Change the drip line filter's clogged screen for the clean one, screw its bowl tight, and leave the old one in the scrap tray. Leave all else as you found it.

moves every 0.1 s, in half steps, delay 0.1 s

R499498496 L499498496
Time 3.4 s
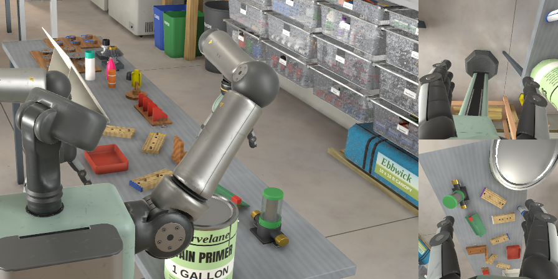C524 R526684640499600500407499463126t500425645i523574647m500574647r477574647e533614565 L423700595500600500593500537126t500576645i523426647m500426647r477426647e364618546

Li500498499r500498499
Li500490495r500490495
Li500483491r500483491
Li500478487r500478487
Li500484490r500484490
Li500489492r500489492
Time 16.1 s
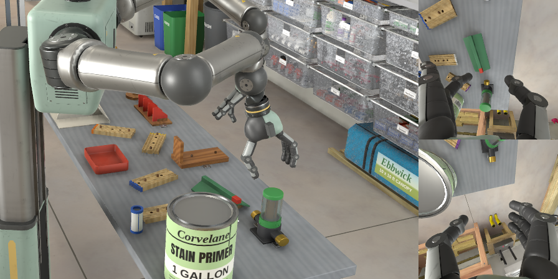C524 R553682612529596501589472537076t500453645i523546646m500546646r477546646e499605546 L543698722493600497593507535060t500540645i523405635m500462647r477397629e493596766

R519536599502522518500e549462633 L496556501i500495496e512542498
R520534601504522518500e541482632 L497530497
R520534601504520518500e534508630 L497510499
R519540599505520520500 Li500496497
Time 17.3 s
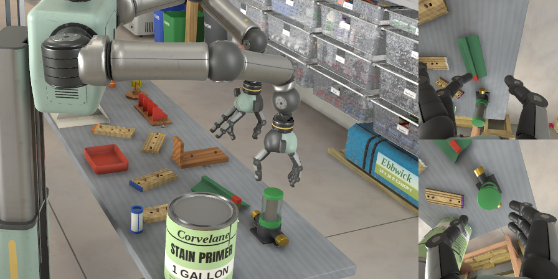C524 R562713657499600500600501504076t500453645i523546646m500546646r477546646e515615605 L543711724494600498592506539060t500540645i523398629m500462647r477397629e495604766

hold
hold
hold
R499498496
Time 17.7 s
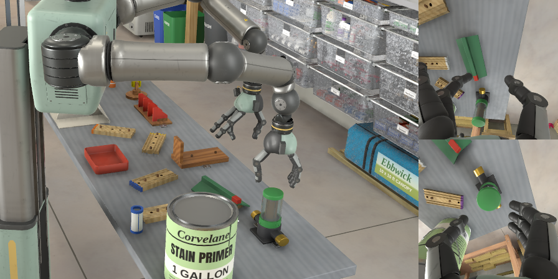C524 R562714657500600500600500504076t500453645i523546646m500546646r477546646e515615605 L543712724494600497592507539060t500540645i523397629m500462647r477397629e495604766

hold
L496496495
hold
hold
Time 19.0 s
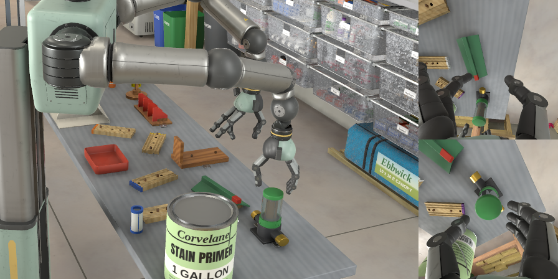C524 R562721661499600500599501487069t500456645i523542646m500542646r477542646e515621610 L543711724494600497592507539060t500540645i523397629m500462647r477397629e495604766

R496534499t500504500i500495500m500495500r500495500
R497522497t500504500i500494500m500494500r500494500
R495510498t500508500i500490500m500490500r500491500
R493502498t500505500i500498500m500498500r500499500
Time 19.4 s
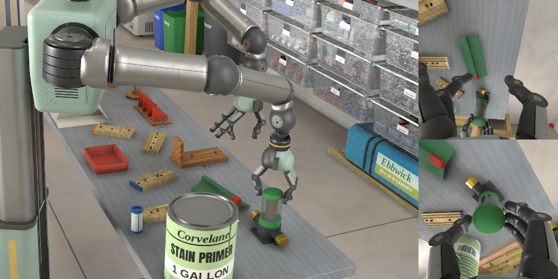C524 R562729662500600500598500480059t500461645i523537646m500537646r477537646e514627613 L543711724494600497592507539060t500540645i523397629m500462647r477397629e495603766

R493500498500498500500t500510498i500497499m500495499r500497499
Rt500522494i500492498m500487498r500492498
R495500498500498500500t500532489i500485497m500480496r500485497
R497498497502496499500i500487497m500479496
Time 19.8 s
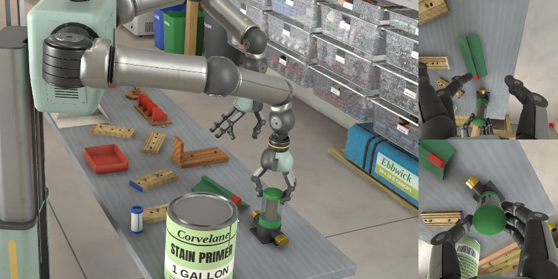C524 R562729662500600500598500481054t500466645i523531646m500538646r477532646e514627613 L543711723494600497592507539060t500540645i523397629m500462647r477397629e495603766

R499498496502490499500t500533488i500485497m500473495r500483497
R499498496501486502500
R497498497501482502500
R497498497500480500500
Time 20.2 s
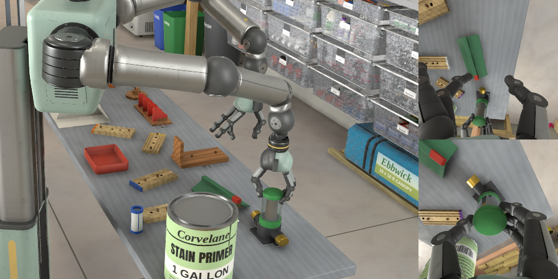C524 R562729662500600500599500487052t500467644i523528646m500537646r477529646e514627613 L543711723494600497592507539060t500540645i523397629m500462647r477397629e495603766

hold
hold
R497498497501482502500
R497498497501460502500
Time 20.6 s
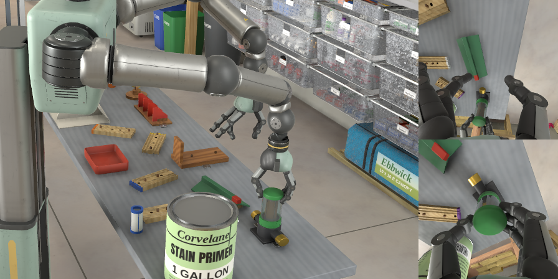C524 R562729662501600500600499495052t500467644i523528646m500537647r477529646e514626612 L543711724494600497592507539060t500540645i523397629m500462647r477397629e495604766

R497498497501430502500
R497498497501404502500e498476518
R497498497501392502500e497480516
R499498496501392502500e498494511
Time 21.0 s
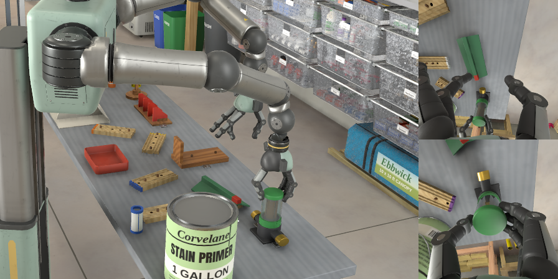C524 R562729662501600500591499542052t500467644i523528646m500537647r477529646e514622613 L543711723494600498592507539060t500540645i523397629m500462647r477397629e495604766

R499498496501392502500e497504510
R499498496501390502500e497508510
R499498496500392500500e499506509
R499498496500392500500e496508508
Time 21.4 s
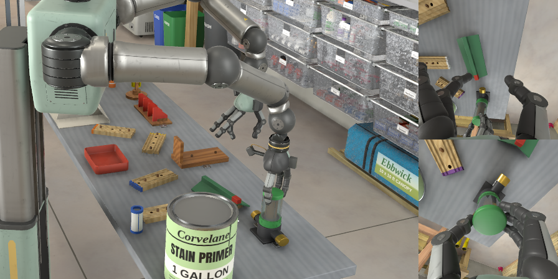C524 R562729661500600501532499595052t500467644i523528646m500537647r477529646e514621613 L543711723494600497592506539060t500540645i523397629m500462647r477397629e495604766

R499498498500392500500e498508511
R499498498500392500500e498508511
R499498498500392500500e498506513
R498498501500392500500e497506516
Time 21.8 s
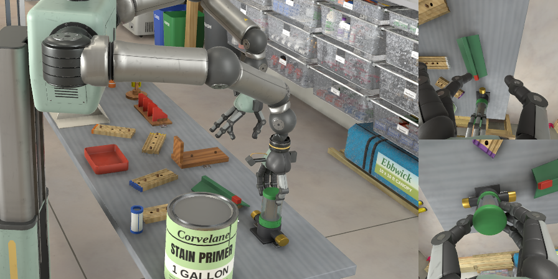C524 R562729661500600501452499588052t500467644i523528646m500537647r477529646e514621613 L543711724494600497592507539060t500540645i523397629m500462647r477397629e495603766

R498498501500390500500e497508516
R498498501500392500500e494506515
R498498501499392498500e498506513
R496498501499392498500e495504510
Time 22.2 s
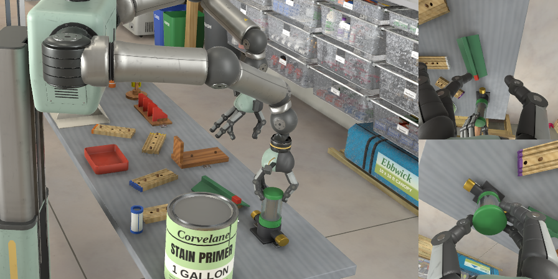C524 R563729661500600501403499526052t500467644i523528646m500537647r477529646e514621614 L543711723494600498592507539060t500540645i523397629m500462647r477397629e495604766

R496496499500392500500e497508510
R496496499502392499500e499508504
R496496499502392499500e498500505
R496496499502390499500e499502509
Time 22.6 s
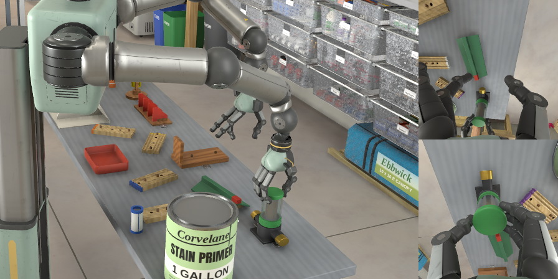C524 R563729662500600500415500448052t500467644i523528646m500537647r477529646e514622615 L543711724494600497592507539060t500540645i523397629m500462647r477397629e495603766

R496494499501392497500e500502506
R496494499501392497500e499500504
R494494500502390499500e499504504
R495492498502392499500e500504500
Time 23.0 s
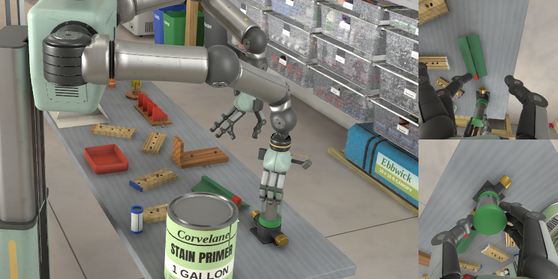C524 R563729662500600500480500402052t500467644i523528646m500537647r477529646e514621615 L543711724494600497592507539060t500540645i523397629m500462647r477397629e495603766

R495492498502392499500e499492504
R495492498502396499500
R495492498502420499500
R497492497502452499500
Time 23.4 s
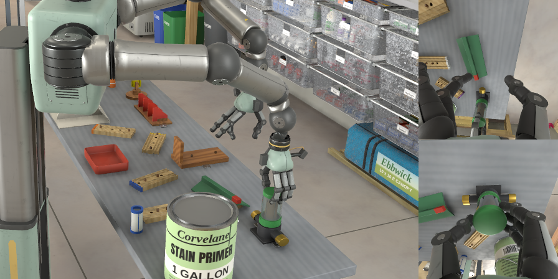C524 R562729662500600499557500418052t500467644i523528646m500537647r477529646e514619616 L543711724494600497592507539060t500540645i523397629m500462647r477397629e495603766

R497492497503476501500
hold
hold
R497498497500500500500
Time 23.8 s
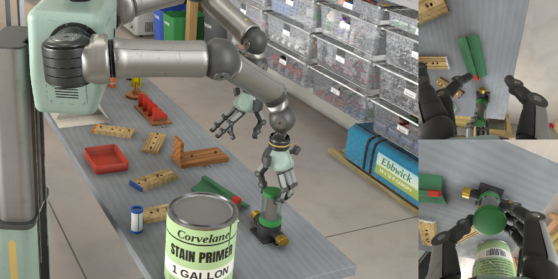C524 R562729662500600500575500434052t500467644i523528646m500537647r477529646e513617616 L543711724494600497592507539060t500540645i523397629m500462647r477397629e495603766

hold
hold
hold
R497498497500500500500
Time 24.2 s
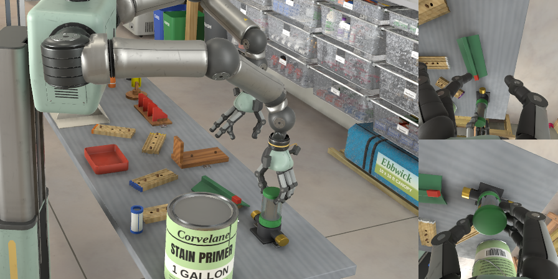C524 R562729662500600499575499434052t500467644i523528646m500537647r477529646e513617617 L543711724494600497592507539060t500540645i523397629m500462647r477397629e495603766

hold
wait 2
Rt500531489i500487496m500476494r500485495
R497496497503502501500t500516496i500494498m500488498r500492498
R497494499t500499500i500500501m500500501r500500501
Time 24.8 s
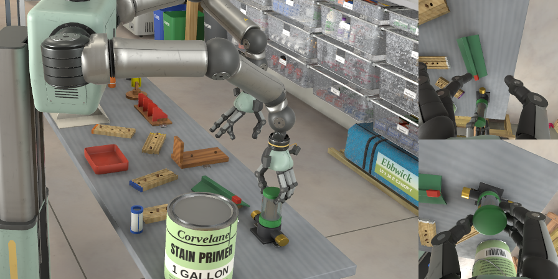C524 R562729662501600499575499434052t500467644i523528646m500537647r477529646e513617617 L543711724494600497592507539060t500540645i523397629m500462647r477397629e495604766

Ri500501500m500501500r500501500
R497496499502502499500
R497498499502504499500t500500499i500501500m500501500r500501500
R497498497500508500500t500499500i500501500m500501500r500501500
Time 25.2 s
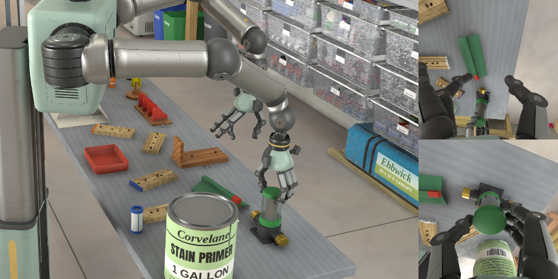C524 R562729662500600500574500433057t500464645i523529646m500539647r477531647e513617616 L543711723494600497592507539060t500540645i523397629m500462647r477397629e495604766

R498498494500516500500t500496500i500506500m500505500r500506500
R499498492500528500500t500492500i500514500m500507500r500512500
R499498492500560500500t500491500i500514500
R498500494500590500500i500508500m500503500r500506500
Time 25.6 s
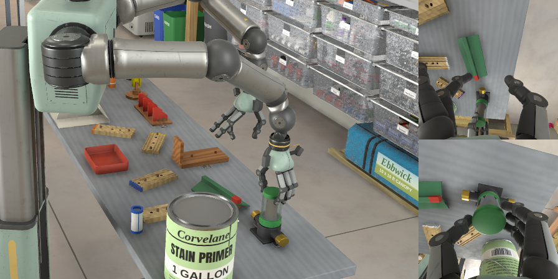C524 R562729662500600500565500424063t500461645i523534646m500542647r477536647e514618615 L543711724494600497592507539060t500540645i523397629m500462647r477397629e495604766

R494500496500602500500t500498500i500502500m500499499r500501500
R494498496500606500500i500499500
R495498498500606500500m500497500
R495498498500608500500
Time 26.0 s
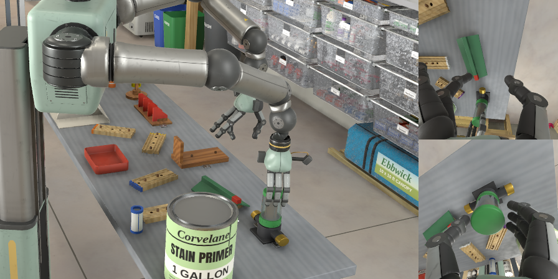C524 R563729661500600500498500400070t500456645i523542646m500544647r477542647e514623613 L543711723494600497592507539060t500540645i523397629m500462647r477397629e495604766

R495500498500606500500m500498500
R495500498500606500500
R495500498498604501500
R495498498498606501500e494512513
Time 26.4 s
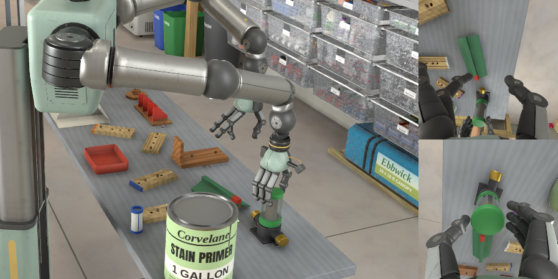C524 R562729662501600500426501433068t500456645i523542646m500542647r477542647e514629611 L543711724494600497592507539060t500540645i523397629m500462647r477397629e495604766

R496498499500606500500e497502510
R497498497500606500500e499502509
R497498497500608500500e499504511
R497498499500606500500e497504510
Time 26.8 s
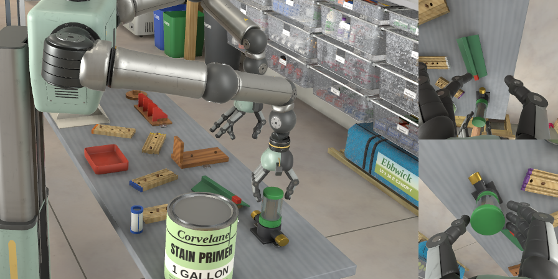C524 R562729662500600500400500507068t500456645i523542646m500541646r477542647e513630612 L543711724494600497592507539060t500540645i523397629m500462647r477397629e495604766

R496498499500606500500e497502510
R495498498500606500500e499502509
R497498497498606501500e496502514
R497498497498606501500e497504516
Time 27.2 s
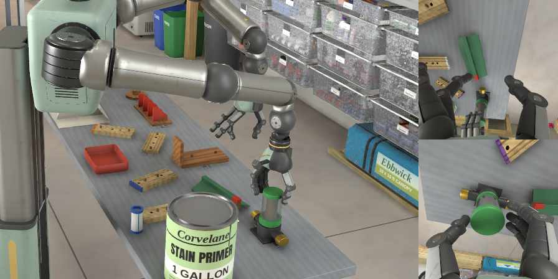C524 R562729662500600501436500577068t500456645i523542646m500541646r477542647e513630612 L543711724494600497592507539060t500540645i523397629m500462647r477397629e495603766

R497498499500606500500e497502510
R497498497500606500500
R496498495500606500500e498508505
R496498495500606500500e500500506
